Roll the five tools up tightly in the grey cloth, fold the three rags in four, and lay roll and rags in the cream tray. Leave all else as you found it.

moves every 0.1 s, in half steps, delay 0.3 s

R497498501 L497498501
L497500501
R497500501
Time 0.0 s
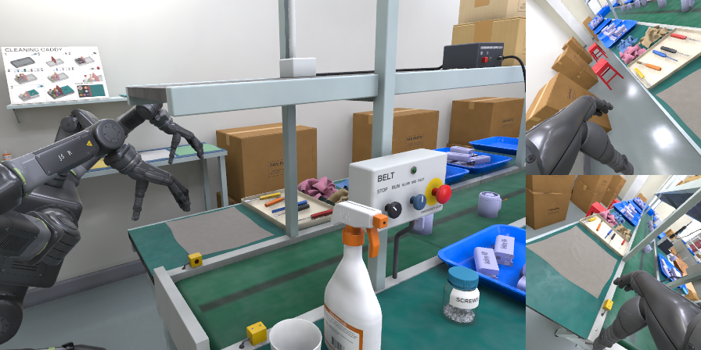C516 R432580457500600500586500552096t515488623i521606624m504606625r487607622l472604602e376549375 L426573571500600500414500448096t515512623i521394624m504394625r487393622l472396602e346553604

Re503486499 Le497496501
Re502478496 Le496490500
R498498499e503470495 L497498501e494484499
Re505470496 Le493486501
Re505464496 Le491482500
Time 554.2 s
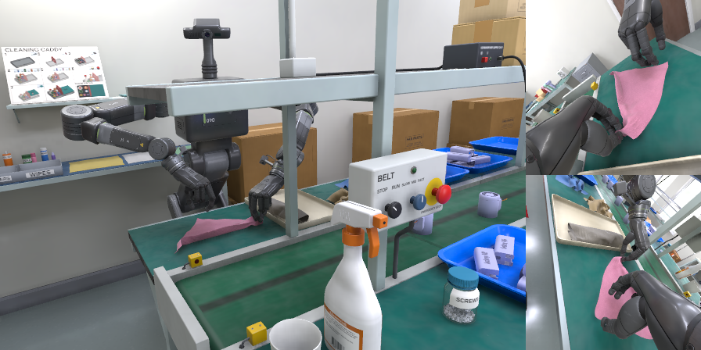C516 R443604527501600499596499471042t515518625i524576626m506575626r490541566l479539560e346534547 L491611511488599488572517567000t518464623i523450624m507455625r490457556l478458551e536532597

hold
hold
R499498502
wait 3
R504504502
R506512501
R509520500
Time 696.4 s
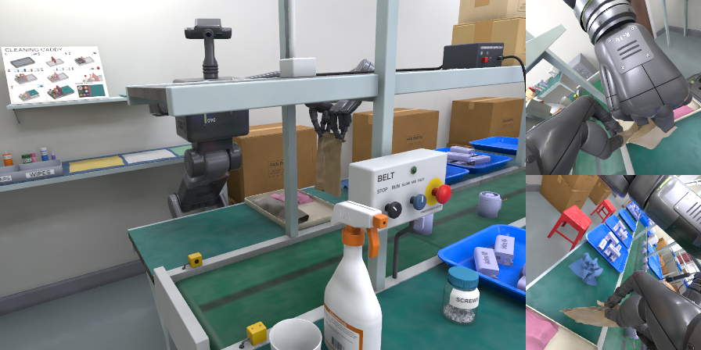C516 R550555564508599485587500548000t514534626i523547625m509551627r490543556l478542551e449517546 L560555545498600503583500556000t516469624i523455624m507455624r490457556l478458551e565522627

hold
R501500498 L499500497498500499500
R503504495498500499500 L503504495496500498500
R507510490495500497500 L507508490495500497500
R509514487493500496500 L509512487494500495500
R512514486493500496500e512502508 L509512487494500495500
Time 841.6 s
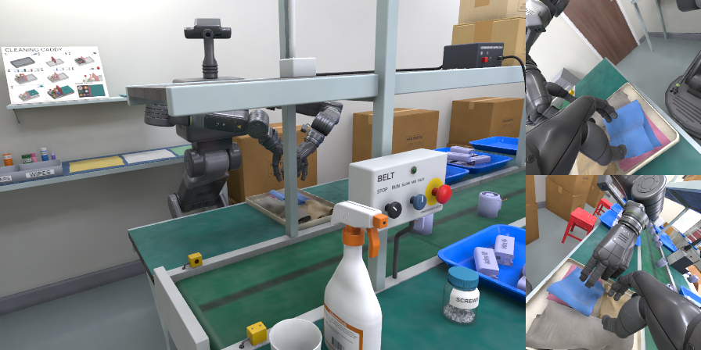C516 R515588543498600507592499540035t515522624i524572625m507572625r490541566l478539559e419526530 L525594567495600497590505543050t515485624i524421625m506421625r490460566l479461560e571545650

L516450522
L513458518
L509468513
L504482506
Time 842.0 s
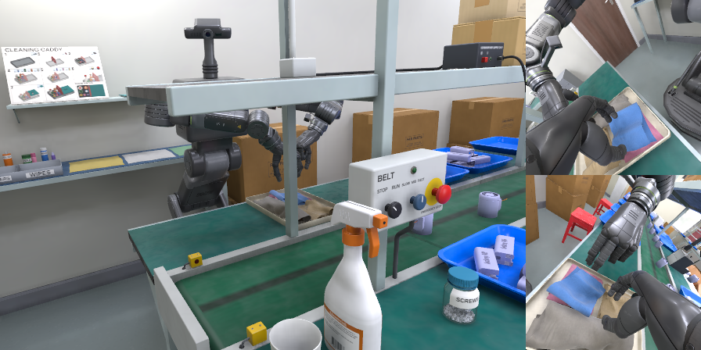C516 R515588543498600507592499540035t515522624i524572625m507572625r490541566l478539559e419526530 L529584571495600497590505543050t515486624i524421625m506421625r490460566l479461560e573541655

R497498501 L501492503
hold
hold
hold
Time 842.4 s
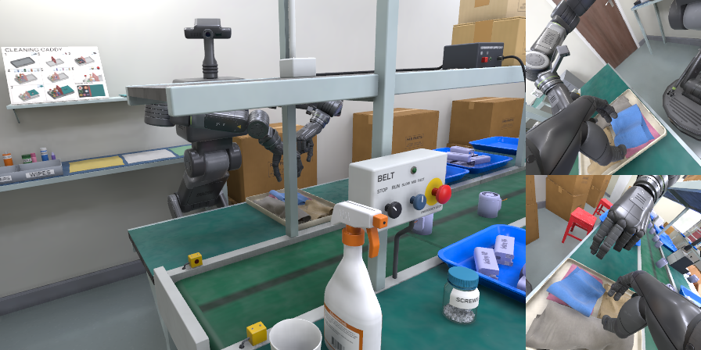C516 R515588543498600507592499540035t515522624i524572625m507572625r490541566l478539559e419526530 L531580573495600497590505543050t515486624i524421625m506421625r490460566l479461560e573539656

R490488502t500494500i500506500m500507500 L499492506t500505500i500495500m500495500
R480478503t500488500i500512500m500512500 L501486512t500511500i500489500m500489500
R470466505t500483500i500516500m500516500 L503478517t500516500i500485500m500484500
R463460506t500482500i500518500m500517500 L505472521t500518500i500483500m500483500
R459456506t500482500i500516500m500518499 L507470522t501517498i500488500m500483500
R456458507t500482499i499514500m500518500e458470494 L508472524i500493500e504484522
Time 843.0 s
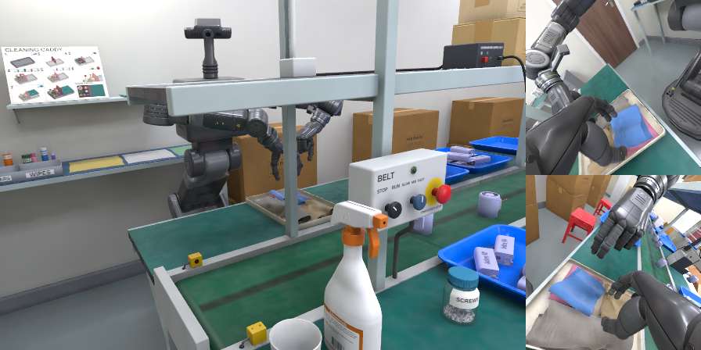C516 R513585544498600507592499540051t515514624i524580625m507580626r490541566l478539559e415524530 L531578575495600498590505543064t515493624i524413625m506413625r490460566l479461560e574538658

R452464507 L505476525i500495499e504484522
R449468508i500506499 L505478525t500502500e503486524
R445472506i500503499 L505480525
R444474505 L506480523
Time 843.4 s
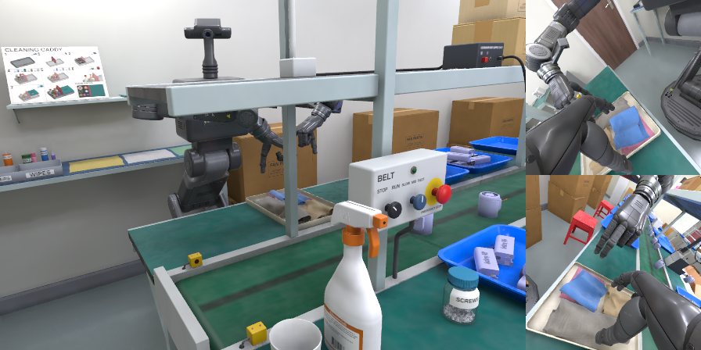C516 R505577545498600507592499540096t515491624i524601625m507603625r490541566l478539559e407518528 L533573579495600497590505543096t515511623i524397625m506394625r490460566l479461560e575535663

R444476505 L506482523
R443476507i500501500 L505482525
R443476507 L505482525
R443476507 L507482526
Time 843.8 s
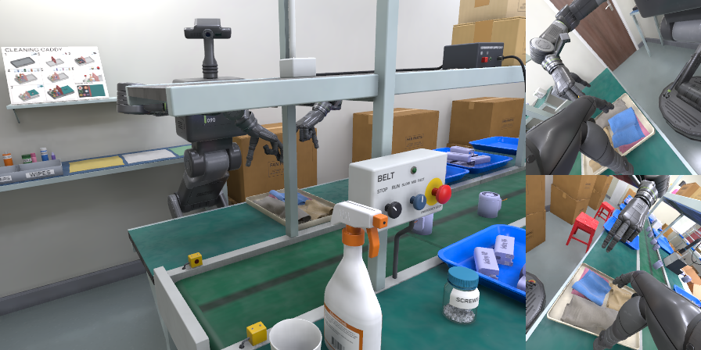C516 R495572546498600507592499540096t515488623i524605624m507606626r490541566l478539559e396515528 L535570584495600497590505543096t515512623i524395625m506394625r490460566l479461560e575533667

R443476507 L507482526
R443478507e447488511 L505482525
R445476506 L505482525
R446478504 L505482525
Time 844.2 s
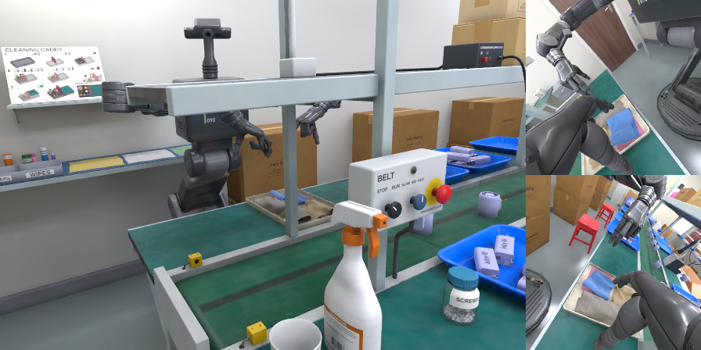C516 R483568547498600507592499540096t515488623i524606624m507606626r490541566l478539559e384514529 L536566589495600497590505543096t515512623i524395625m506394625r490460566l479461560e575532672

R454480506 L505484521
R464486504 L503488515
R481492502 L500494509
R493496501
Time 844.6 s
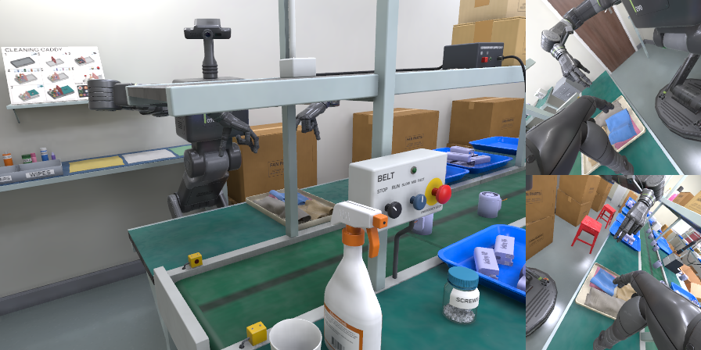C516 R473563547498600507592499540096t515488623i524606624m507606626r490541566l478539559e374513532 L538563594495600497590505543096t515512623i524395625m506394625r490460566l479461560e575531677

hold
L500498500
hold
hold
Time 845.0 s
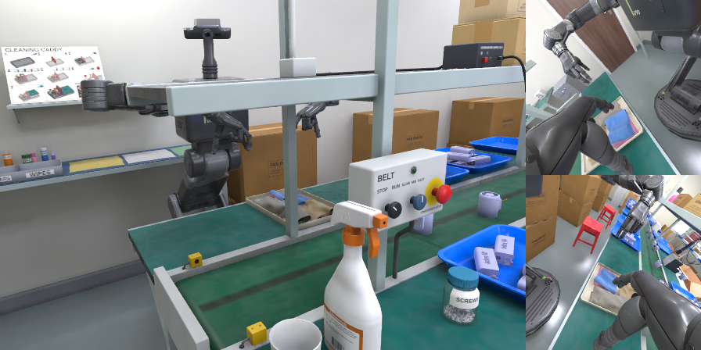C516 R469562548498600507592499540096t515488623i524606624m507606626r490541566l478539559e372513533 L538562595495600497590505543096t515512623i524395625m506394625r490460566l479461560e575530678

hold
hold
hold
hold
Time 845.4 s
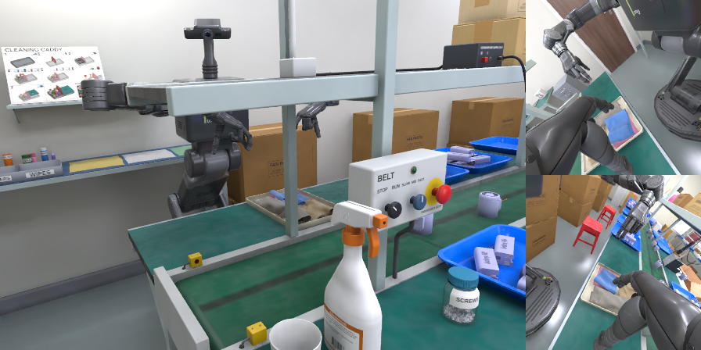C516 R470562548498600507592499540096t515488623i524606624m507606626r490541566l478539559e372513533 L538562595495600498590505543096t515512623i524395625m506394625r490460566l479461560e575530678

hold
hold
hold
hold
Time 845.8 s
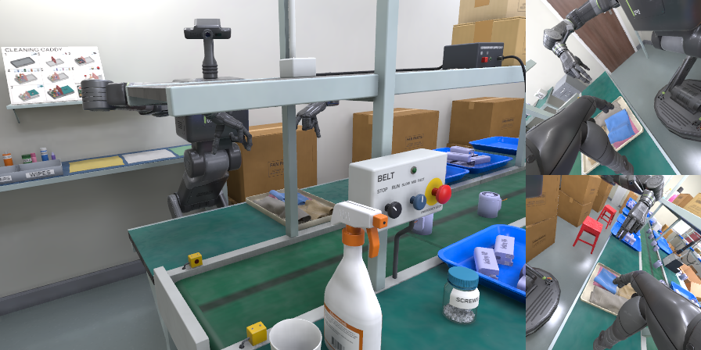C516 R470562548498600507592499540096t515488623i524606624m507606626r490541566l478539559e372513533 L538562595495600498590505543096t515512623i524395625m506394625r490460566l479461560e575530678

done
